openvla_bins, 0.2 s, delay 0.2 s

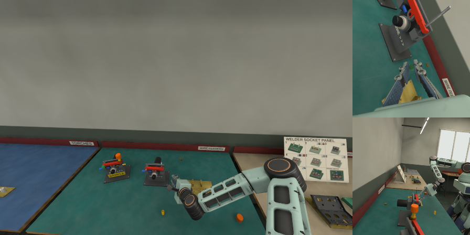R -14 393 752, -31 9 95, 17 -97 15, 16. Base. Camera 770, 0 -90 -44

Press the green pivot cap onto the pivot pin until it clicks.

101 129 111 143 121 104 13 128 128 128
